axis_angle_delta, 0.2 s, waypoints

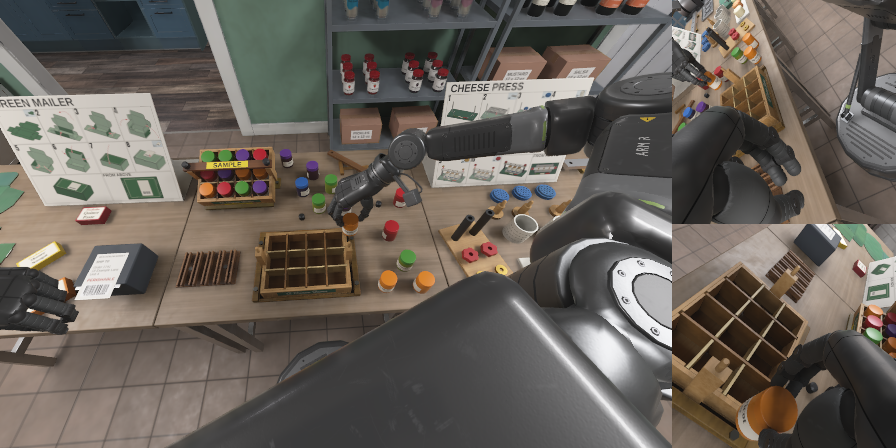R 361 -230 943, 1 2 -100, 32 95 2, 34, tips 15 21 124, 24 71 126, 7 70 125, -10 42 56, -22 42 51. L 333 319 1048, 0 0 -100, 33 94 0, 10, tips 15 -34 125, 24 -60 125, 6 -59 125, -10 -40 66, -21 -39 59. Base. Head -27 56. Camera 55 -32 1459, 50 -25 -83, -45 -89 0

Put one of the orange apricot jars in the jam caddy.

right position: -1.0 5.7 0.1; rotation: 0.81 -0.46 -0.37 0.4; gripper: 1.9; thumb: 0.1 1.7 -0.4; index: -0.1 -1.0 -0.2; middle: 0.0 -0.7 -0.2; ring: -0.1 0.2 -0.1; little: 0.0 0.0 0.0
left position: 0.0 0.0 0.0; gripper: 1.0; thumb: 0.0 -0.1 0.0; middle: 0.0 0.0 0.0; little: 0.0 0.0 0.0
base: 0.0 0.0 0.0
